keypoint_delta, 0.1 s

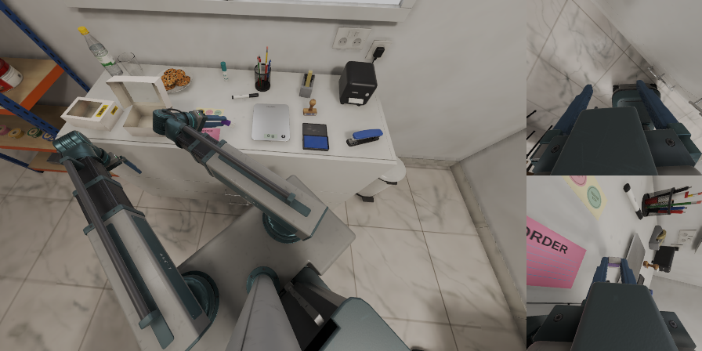R -176 576 532, 61 57 55, 54 -81 24, 21. L -574 678 315, 0 100 0, 74 0 68, 80. Camera 1486, 0 90 43, 100 0 0

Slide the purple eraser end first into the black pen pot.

R503499502498489515506505487 L500500500
